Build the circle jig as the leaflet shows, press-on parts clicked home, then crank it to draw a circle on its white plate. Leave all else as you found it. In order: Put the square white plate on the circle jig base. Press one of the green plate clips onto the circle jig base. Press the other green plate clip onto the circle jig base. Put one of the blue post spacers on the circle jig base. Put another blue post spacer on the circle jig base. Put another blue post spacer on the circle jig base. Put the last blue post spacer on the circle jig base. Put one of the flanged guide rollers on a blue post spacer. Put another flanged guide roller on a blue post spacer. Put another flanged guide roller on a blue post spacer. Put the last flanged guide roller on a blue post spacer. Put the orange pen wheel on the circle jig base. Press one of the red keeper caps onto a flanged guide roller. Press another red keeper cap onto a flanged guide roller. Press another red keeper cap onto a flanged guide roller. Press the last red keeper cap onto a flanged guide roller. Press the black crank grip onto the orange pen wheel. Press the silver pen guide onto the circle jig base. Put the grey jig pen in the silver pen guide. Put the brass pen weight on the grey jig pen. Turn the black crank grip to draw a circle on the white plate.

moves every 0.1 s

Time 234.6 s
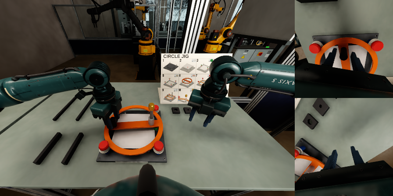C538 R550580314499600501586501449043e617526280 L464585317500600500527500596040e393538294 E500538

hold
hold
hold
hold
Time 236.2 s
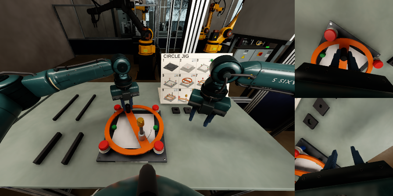C538 R550579314500600501586501449043e617526280 L477585338500600500596500527022e410538305 E500538

L530500506500533500500
L531500501500534499500
L531500496500534499500
L530500491500533500500e523496506
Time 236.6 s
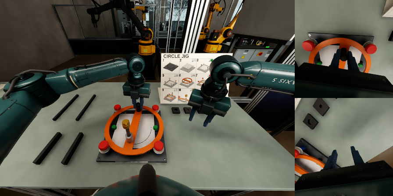C538 R550579314500600501586501449043e617526280 L490585339501600500597499476022e422539309 E500538

L528500486500533500500
L525499482500533500500
L522500479500533500500
L519500476500533499500
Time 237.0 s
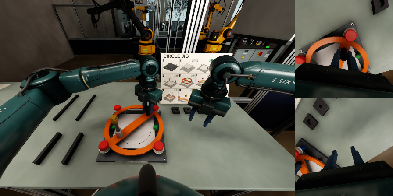C538 R550579314499600501586501449043e617526280 L501585332500600500573500432022e430538310 E500538

L515499474500533499500
L511499472500533500500
L506500471500532500500e501497500
L501500469500532500500e499499500
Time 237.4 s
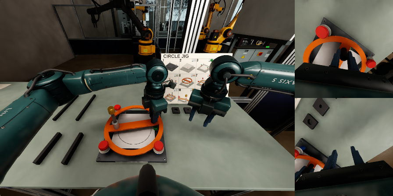C538 R550579314499600501586501449043e617526280 L506585320501600500531500405022e432538311 E500538

L496500470500533500500e494500499
Re499499500 L492500471499533500500e492501499
L487500473499532501500
L483499475500532500500
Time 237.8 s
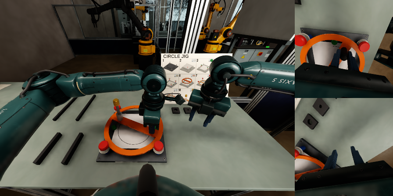C538 R550580314499600501586501449043e617526280 L503585307501600499481499402022e429539310 E500538

L480500478500533500500
L477500481500533500500
L475500485500533500500
L473499489499532500500
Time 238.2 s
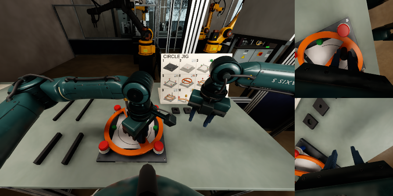C538 R550580314499600501586501449043e617526280 L494585299501600500435500424022e419541308 E500538

L471499493499532501500
L470500498500533500500
L470500502500534500500
L471500507500533500500
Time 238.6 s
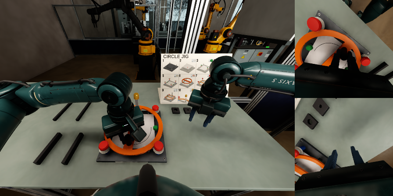C538 R550580314499600501586501449043e617526280 L481585297501600499406501465022e406543303 E500538

L473500512500533500500
L475500516500533501500e475498485
L477500520500533501500e481498487
L480500524500533500500
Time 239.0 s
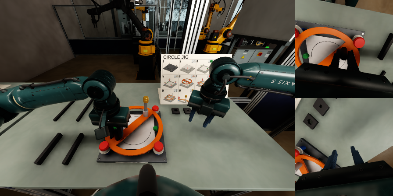C538 R550580314499600501586501449043e617526280 L470586304500600499401501514022e396544296 E500538

L484500526500533500500
L489500528501533500500
L493500528501532500500
L497500526500529500500
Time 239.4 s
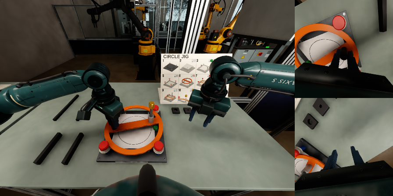C538 R550580314499600501586501449043e617526280 L464585316501600499420501560022e394545294 E500538

L500500522500524500500
L501500516501518500500
L501500510501511500500
hold
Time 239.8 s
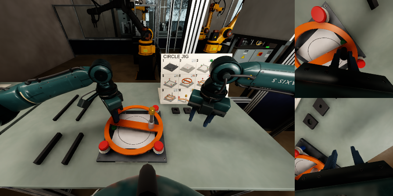C538 R550580314499600501586501449043e617526280 L464585323501600500440501580022e396545296 E500538

L500500501500501500500
hold
hold
hold
L500500501500500500529
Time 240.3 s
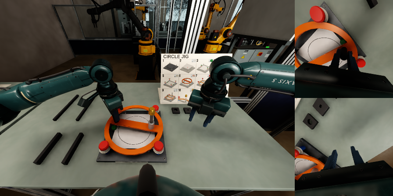C538 R550580314499600501586501449043e617526280 L464585323501600500441501581022e396545296 E500538

hold
hold
hold
hold
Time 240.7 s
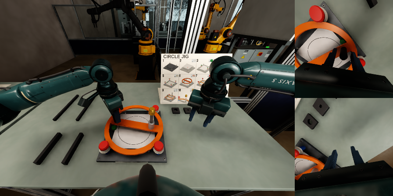C538 R550580314499600501586501449043e617526280 L464585323501600500441501581048e396545296 E500538

hold
L500496500
L500485500
Re500500500 L496475500500498501500e499482500
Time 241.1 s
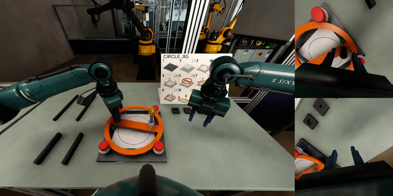C538 R550580314499600501586501449043e617526280 L464582323500600500441501581051e396544296 E500538

L488468500500494501500e492473494
L479470500500489500500e486477488
L471480500500486500500e481487483
L467490501500484500500
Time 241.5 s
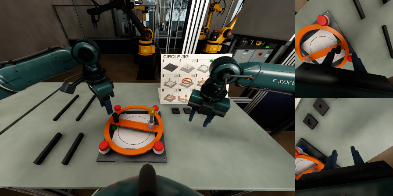C538 R550580314499600501586501449043e617526280 L456571323500600500430500571051e391535292 E500538

L466493500500483500500
L467493500500483500500
L468494500500483500500
L471495501500485500500
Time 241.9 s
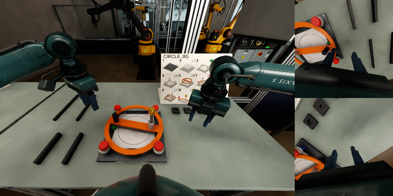C538 R550580314499600501586501449043e617526280 L441568323501600500414500550051e382535283 E500538

L478496500500489500500
L486497500500493500500
L493499500
hold
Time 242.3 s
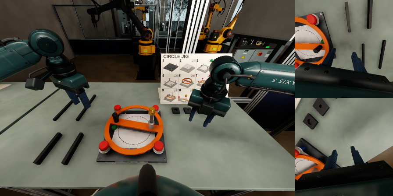C538 R550580314499600501586501449043e617526280 L434566324501600500408501540051e379535278 E500538

hold
hold
hold
hold
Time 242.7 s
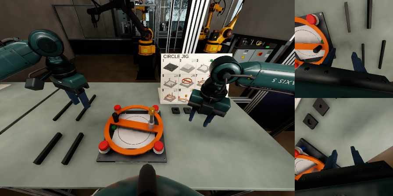C538 R550580314499600501586501449043e617526280 L434566323501600500408501540051e379535278 E500538

hold
hold
hold
hold
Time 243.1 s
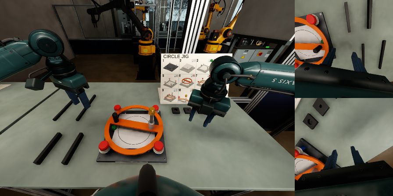C538 R550580314499600501586501449043e617526280 L434566323501600500408501540051e379535278 E500538

done
